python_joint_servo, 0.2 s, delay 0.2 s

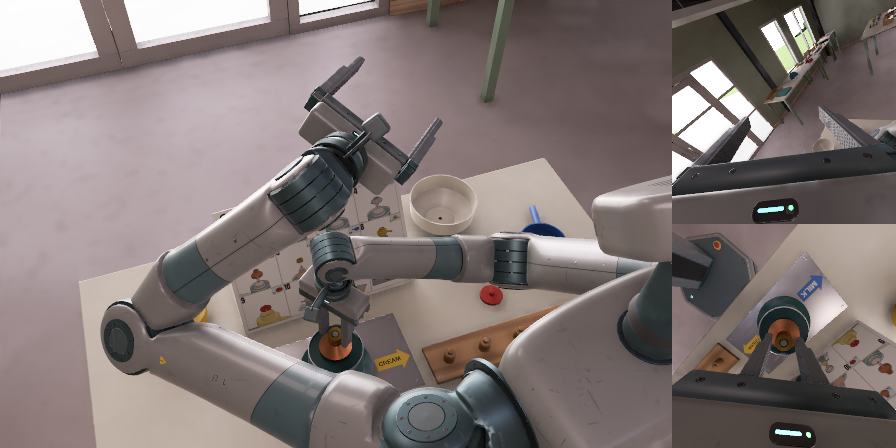R joints 47 -7 -68 83 42 -105 135, 500 160 958, 0 0 -100, 87 50 0, 44. L joints 70 35 -26 144 -115 79 17, 506 54 1521, 61 -77 -21, -76 -49 -41, 128. Torso joints 917. Camera -117 435 2130, 58 -26 -77, -43 -90 -2
right.servo_j([0.818, -0.126, -1.190, 1.448, 0.728, -1.838, 2.350])
right.gripper.move(0.044)
left.servo_j([1.215, 0.616, -0.450, 2.518, -2.006, 1.371, 0.293])
left.gripper.move(0.128)
torso.move(0.917)

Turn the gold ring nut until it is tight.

right.servo_j([0.966, -0.085, -1.387, 1.441, 0.940, -1.697, 1.470])
left.servo_j([1.213, 0.618, -0.449, 2.520, -2.006, 1.370, 0.292])
